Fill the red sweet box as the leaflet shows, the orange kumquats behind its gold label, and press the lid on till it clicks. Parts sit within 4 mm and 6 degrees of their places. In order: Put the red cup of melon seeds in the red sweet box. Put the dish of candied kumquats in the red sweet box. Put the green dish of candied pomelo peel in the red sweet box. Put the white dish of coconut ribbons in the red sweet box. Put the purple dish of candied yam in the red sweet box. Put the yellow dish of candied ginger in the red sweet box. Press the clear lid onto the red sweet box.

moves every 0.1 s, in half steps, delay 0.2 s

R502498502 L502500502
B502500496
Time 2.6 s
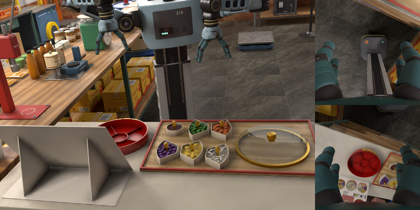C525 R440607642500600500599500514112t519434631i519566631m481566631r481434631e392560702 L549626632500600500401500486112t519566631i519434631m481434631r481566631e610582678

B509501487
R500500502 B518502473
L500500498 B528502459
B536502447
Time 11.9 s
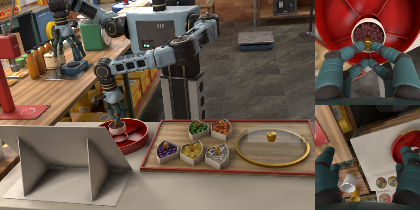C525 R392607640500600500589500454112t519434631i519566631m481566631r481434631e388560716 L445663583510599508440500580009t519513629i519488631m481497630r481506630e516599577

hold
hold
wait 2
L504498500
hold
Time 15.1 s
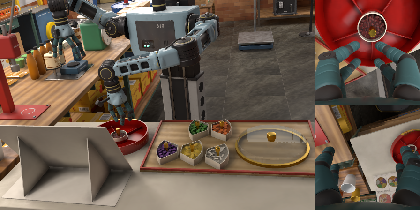C525 R391607640500600500589500454112t519434631i519566631m481566631r481434631e388560716 L449664583509599508436500577026t519521631i519479631m481479631r481521631e519600576

L652494492508456500500
L658498492508454498500
L660500492508454496500
L660500492508452496500
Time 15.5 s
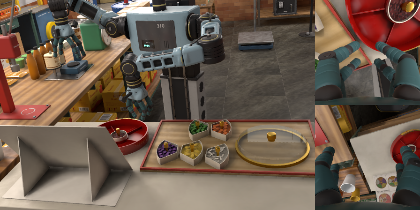C525 R392607640500600500589500454112t519434631i519566631m481566631r481434631e388560717 L471661581505599512421497561026t519521631i519479631m481479631r481521631e541598570

L658500492510454496500e660492544
L658502492510454494500e656490560
L658502492510454494500
L658502492510454494500
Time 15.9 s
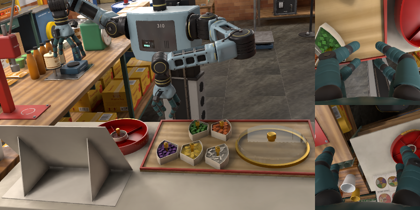C525 R392607640500600500589500454112t519434631i519566631m481566631r481434631e388560717 L501661580501598518406495534026t519521631i519479631m481479631r481521631e576597576

L658500492510454494500
L656504494510454492500
L650510494510456492500
L630520495508464492500
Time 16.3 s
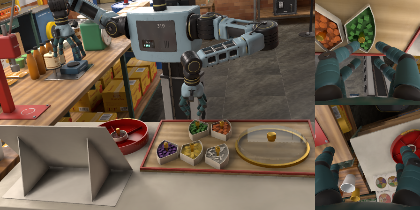C525 R392607640500600500589500454112t519434631i519566631m481566631r481434631e388560716 L524661578498597522401495511026t519521631i519479631m481479631r481521631e594597588

L602532496506472494500
L566538498504482494500
L536538499
L514528501
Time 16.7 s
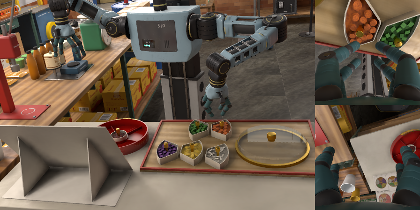C525 R392607640500600500589500454112t519434631i519566631m481566631r481434631e388560716 L545665577495596526401498490026t519521631i519479631m481479631r481521631e607595605

hold
hold
L502500502500500500500
hold
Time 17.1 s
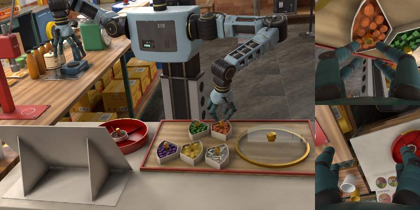C525 R392607640500600500589500454112t519434631i519566631m481566631r481434631e388560716 L547670577496596527401500487026t519521631i519479631m481479631r481521631e608596607

hold
L500508502t500496500i500505500m500505500r500495500
L498518502
L498524502t500496500i500505500m500505500
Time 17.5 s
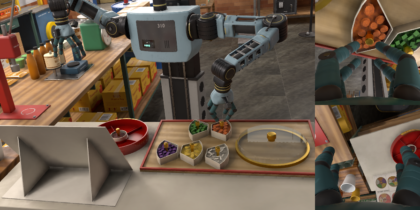C525 R392607640500600500589500454112t519434631i519566631m481566631r481434631e388560716 L548670577496596527401500487026t519521631i519479631m481479631r481521631e608596607

L498522502t500496500i500505500m500505500r500495500
L500514502t500498500i500505500m500505500r500495500
Lt500501500i500505500m500505500r500495500
L502502502i500501500m500505500r500495500
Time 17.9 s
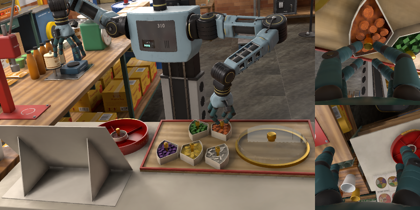C525 R392607640500600500589500454112t519434631i519566631m481566631r481434631e388560716 L547673577496596527401500487016t519516631i519485631m481484631r481516631e607596605

Li500499500m500505500r500495500
Lm500505500r500495500
L500500502m500505500r500495500
Lm500505500r500495500
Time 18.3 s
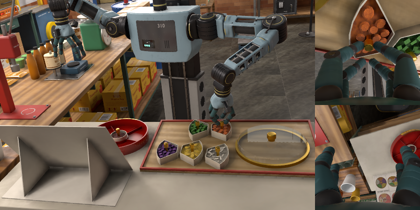C525 R392607640500600500589500454112t519434631i519566631m481566631r481434631e388560716 L547674577496596527401500487016t519518631i519486631m481490631r481510631e607596605

Lt500494498i500511496m500509496r500491496
Lt500481492i500530484m500526483r500474483
L500498502t500499501i500502500m500502500r500498500
L500494502t500489496i500517492m500519490r500482490
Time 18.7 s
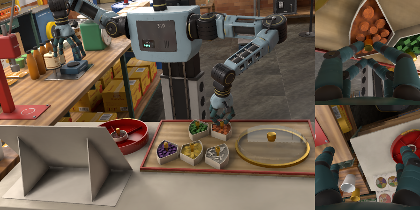C525 R392607640500600500589500454112t519434631i519566631m481566631r481434631e388560716 L547674577496596527401500487013t519516630i519488631m481494631r481506631e607596605

L500486502t500477489i500532479m500534476r500467476
L500474502t500469481i500543465m500543461r500458461
L502462502i500542465
L500456502i500542465m500542461r500458461
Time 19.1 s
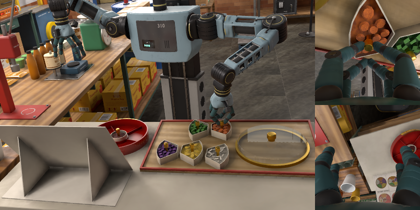C525 R392607640500600500589500454112t519434631i519566631m481566631r481434631e388560716 L547673577496596527401500487010t519515630i519489630m481496631r481505631e607596605

L500458502
L500470500
hold
hold
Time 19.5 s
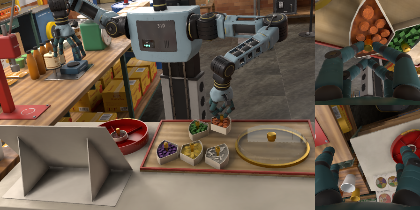C525 R392607640500600500589500454112t519434631i519566631m481566631r481434631e388560716 L547666577496596527401500487009t519514629i519489630m481496631r481505630e608595607

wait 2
L500498504
L500494504
L500488502
L500478502
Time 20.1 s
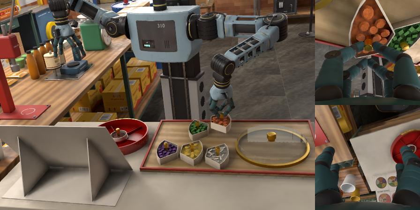C525 R392607640500600500589500454112t519434631i519566631m481566631r481434631e388560716 L547665577496596527401500487009t519514629i519489630m481496631r481505630e609595607

L496466502500498500500
L482460507500492500500
L458458512500482500500
L423466519500468500500
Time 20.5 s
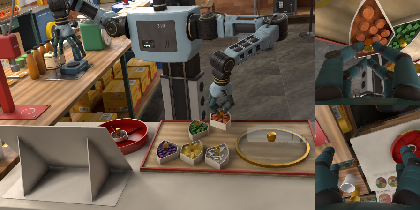C525 R392607640500600500589500454112t519434631i519566631m481566631r481434631e388560716 L547661577496596527401500487009t519514629i519489630m481496631r481505630e609595608

L387476526500454500500
L363488533500444500500
L346494538500438502500e435504412
L340498540500436502500e419502405
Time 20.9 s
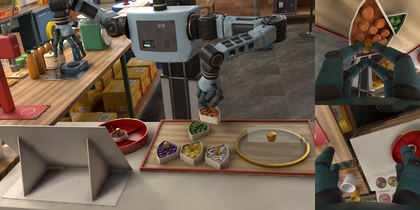C525 R392607640500600500589500454112t519434631i519566631m481566631r481434631e388560716 L533656580492596526405500468009t519514629i519489630m481496631r481505630e606595603

L338498540500434502500e401498404
L340498540500434502500
L338498540500434504500
L338498542500434504500
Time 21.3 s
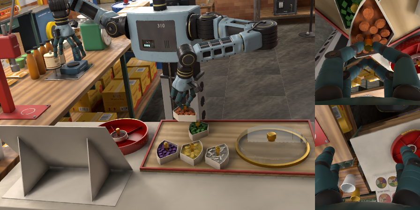C525 R392607640500600500589500454112t519434631i519566631m481566631r481434631e388560716 L506656586484596521423501436009t519514629i519489631m481496631r481505630e593596587

L338498542500434504500t500472483i500543464
L338498542500432504500e338500452
L338498542500432504500e333494468
L340500542500434504500
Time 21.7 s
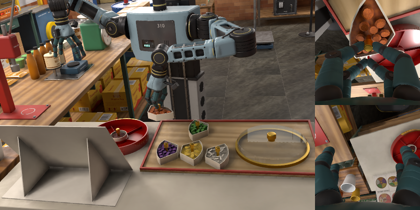C525 R392607640500600500589500454112t519434631i519566631m481566631r481434631e388560716 L479656592477597513453501412009t519514629i519489631m481496631r481505630e570596574

L346508540498438502500
L369518533498446502500
L399532526498458504500
L435540518498472504500
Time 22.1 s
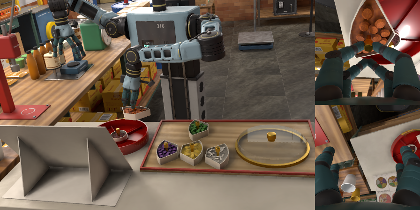C525 R391607640500600500589500454112t519434631i519566631m481566631r481434631e388560716 L452657599474597504488501401009t519514629i519489631m481496631r481505630e542596570

L468538509
L490528502
L500516500
hold
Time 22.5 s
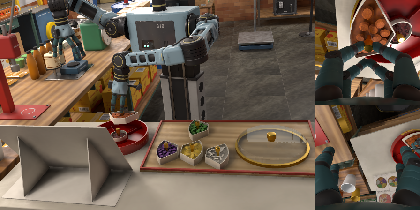C525 R391607640500600500589500454112t519434631i519566631m481566631r481434631e388560716 L441663601474596499504500400009t519514629i519489631m481496631r481505630e526599573

hold
hold
L502498500
hold
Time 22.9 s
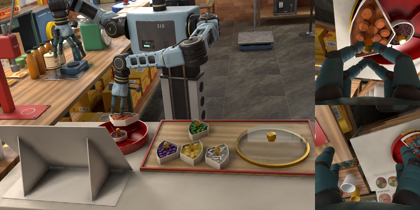C525 R391607640500600500589500454112t519434631i519566631m481566631r481434631e388560716 L441665601473596498504500400009t519514629i519489631m481496631r481505630e526600573

L504502502
L506510504
L506522504
L506534502
L504540502
L504542502t500478489i500536475m500534473r500465473
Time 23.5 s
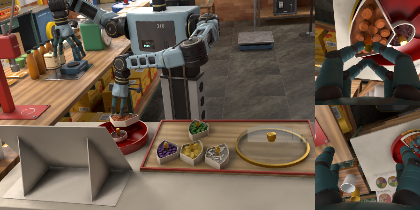C525 R391607640500600500589500454112t519434631i519566631m481566631r481434631e388560716 L441666602473596498504499400009t519514629i519489631m481496631r481505630e526601573

L502534502t500492497i500514494m500513493r500487493
L504526500t500501500i500499500m500499500r500501500
L502516502t500503500i500497500m500497500r500503500
Lt500504500i500495500m500495500r500505500
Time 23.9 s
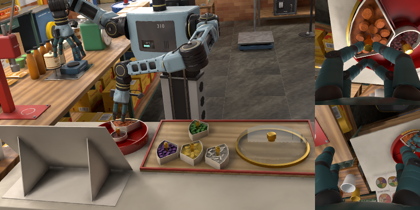C525 R391607640500600500589500454112t519434631i519566631m481566631r481434631e388560716 L441673602473596498504500400010t519515630i519489631m481496631r481505631e526604574

Lt500509501i500492500m500486500r500513500
L502500500t500509501
Lt500504501i500495500r500510500
Lt500497500
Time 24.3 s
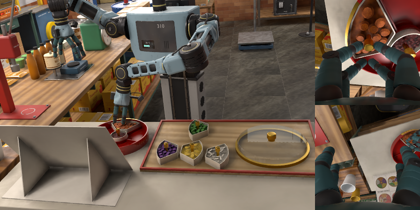C525 R391607640500600500589500454112t519434631i519566631m481566631r481434631e388560716 L441675602473596498504499400020t519520630i519484631m481490631r481511631e525606574

Lt500496500
Lm500499500
L502492502m500499500r500501500
L502482502
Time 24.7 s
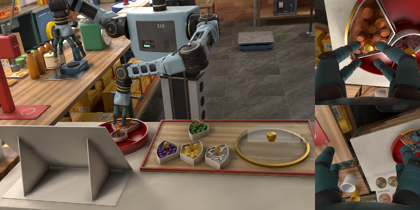C525 R392607640500600500589500454112t519434631i519566631m481566631r481434631e388560716 L441675602473596498504499400027t519522631i519479631m481480631r481520631e525606574

L504468500
L508452500500502500500
L522444495500508500500
L546442490500516498500e545460484
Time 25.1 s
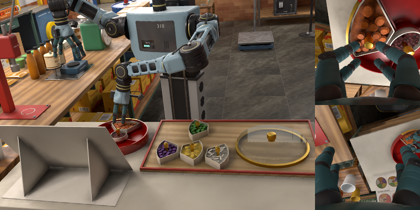C525 R391607640500600500589500454112t519434631i519566631m481566631r481434631e388560716 L441673602473596498504499400026t519521631i519479631m481479631r481521631e526605574

L581452479500528496500e579466479
L617466470500538496500e613470480
L643482463500548496500
L660492460500554496500
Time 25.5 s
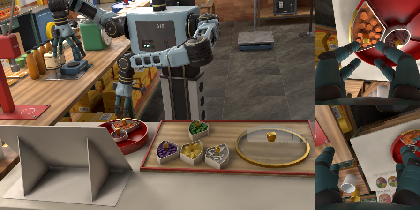C525 R391607640500600500589500454112t519434631i519566631m481566631r481434631e388560716 L447664600473596500496499400026t519521631i519479631m481479631r481521631e532599572

L666500460500558496500
L668502460502558496500
L668502460502558496500
L666500460502558498500
